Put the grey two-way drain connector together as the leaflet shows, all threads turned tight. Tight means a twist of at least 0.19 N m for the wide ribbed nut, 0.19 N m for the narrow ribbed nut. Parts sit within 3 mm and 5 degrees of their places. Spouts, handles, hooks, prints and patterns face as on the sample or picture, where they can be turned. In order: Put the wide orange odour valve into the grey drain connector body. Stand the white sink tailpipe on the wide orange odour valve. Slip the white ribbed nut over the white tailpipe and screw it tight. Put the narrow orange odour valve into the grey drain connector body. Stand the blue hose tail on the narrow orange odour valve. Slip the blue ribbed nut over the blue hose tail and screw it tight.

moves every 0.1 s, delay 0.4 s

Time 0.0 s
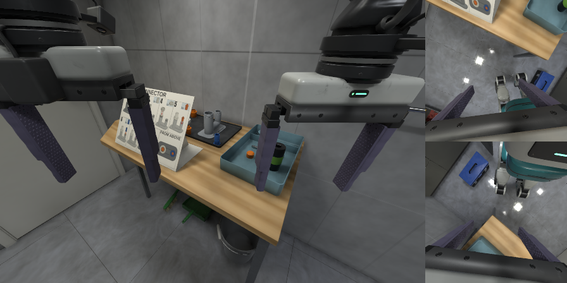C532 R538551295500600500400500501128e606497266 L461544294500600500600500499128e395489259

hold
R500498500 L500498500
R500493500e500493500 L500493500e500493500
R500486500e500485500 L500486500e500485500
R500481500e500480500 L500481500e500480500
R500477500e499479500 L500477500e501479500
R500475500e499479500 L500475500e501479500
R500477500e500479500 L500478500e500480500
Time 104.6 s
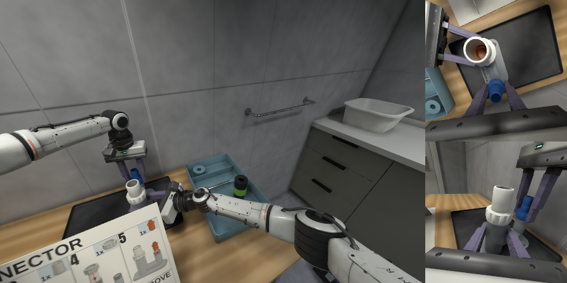C532 R431624339406531517518500598051e553580288 L425616360500600500401500485045e400540289

hold
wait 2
L500500500500498500500
L500500500500481500500e502496502
L500500500500460500500
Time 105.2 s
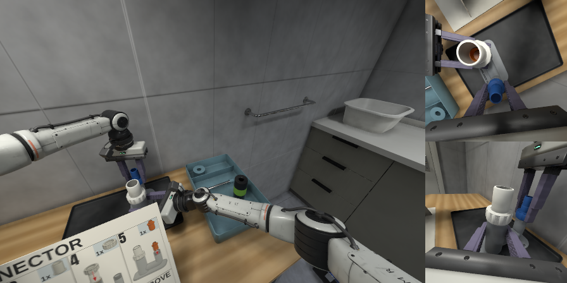C532 R430624339406531517518500598051e553580288 L425616360500600500401500488051e400540289

L500499500500450501500
L500500499499447500500
L500500500500446500500e501496500
L500500500500446500500
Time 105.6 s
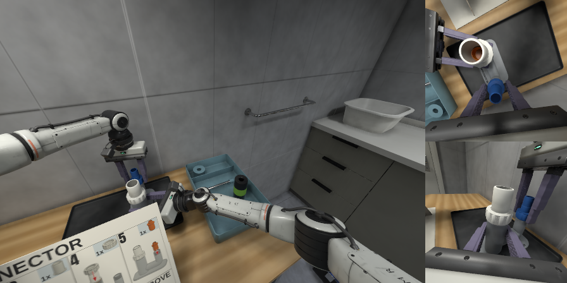C532 R431624339406531517518500598051e553580288 L425616360500600500405500467055e401539289

L501500500500447500500
L500500500500447500500
L500500500500447500500e501497501
L499500500500447500500
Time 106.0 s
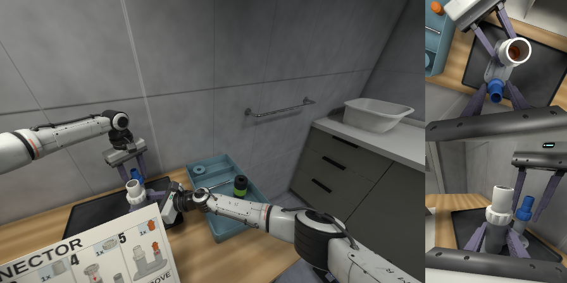C532 R431624339406531517518500598051e554580288 L425616360500600500459500409055e401539289

L500499500500446500500
L500500499500446500500e500497500
L500500500500447500500
L500500500500447500500
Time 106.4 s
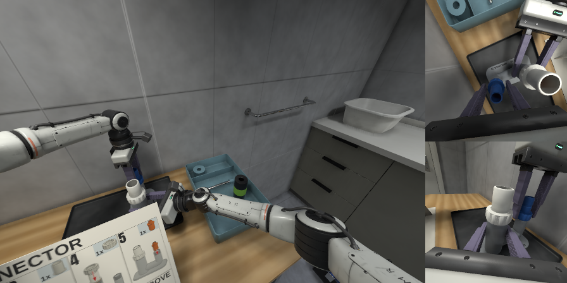C532 R431624339406531517517500598051e553580288 L425616360500600500538500407055e401538289

L500501500499446500500e503497501
L500500500500446500500
L500499500500447500500
L500500500500447500500
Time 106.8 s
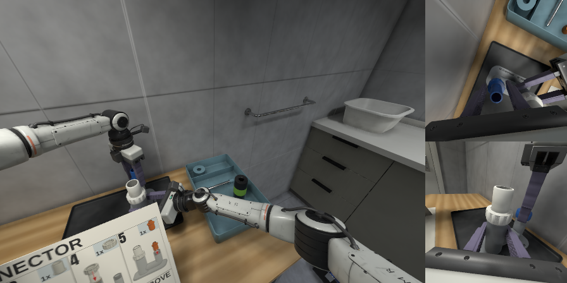C532 R431624339406531517517500598051e554580288 L425616360500600500594500465055e401537289

L500500500500447500500e501496500
L500500500500447500500
L500500500500446500500
L500501500500446500500e501497500
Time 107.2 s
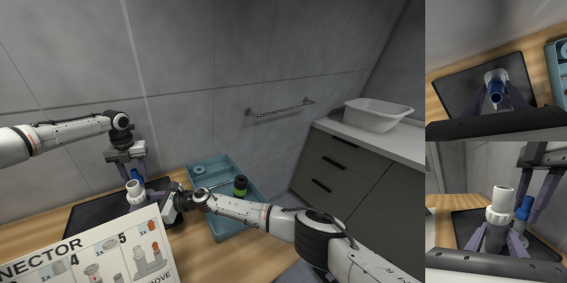C532 R431624339406531517517500598051e553580288 L425616360500600500589500545055e402537290

L500500500500447500500
L500499500500448500500
L501500499500465500500
L501500500500487500500
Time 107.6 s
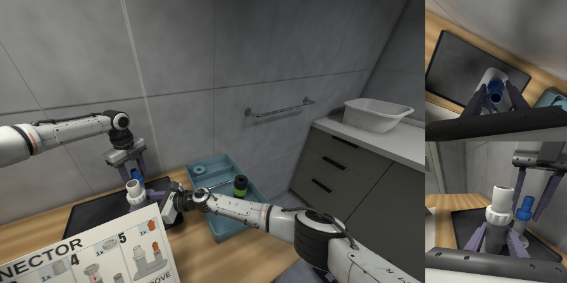C532 R431624339406531517517500598051e553580288 L425617360500600500528500596055e402535290

L500500500
hold
L500500500500500500481
hold
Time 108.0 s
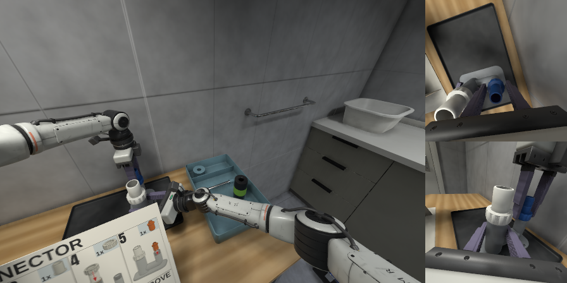C532 R431624339406531517517500598051e553581288 L425617360500600500467500594055e402535290

hold
hold
L500500500501502500500
L500500500500518500500e500498499
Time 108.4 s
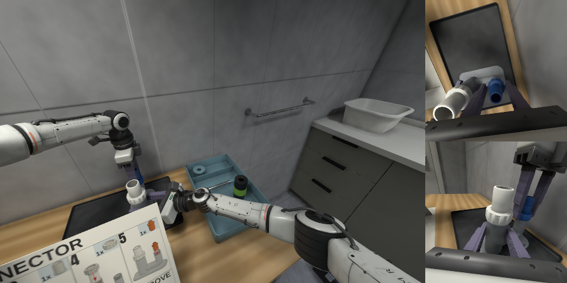C532 R431624339406531517517500598051e553581288 L425617360500600500467500594050e402535290

L500500500500538500500
L500500500500548500500
L500500500500551500500e499501499
L500500500500551500500
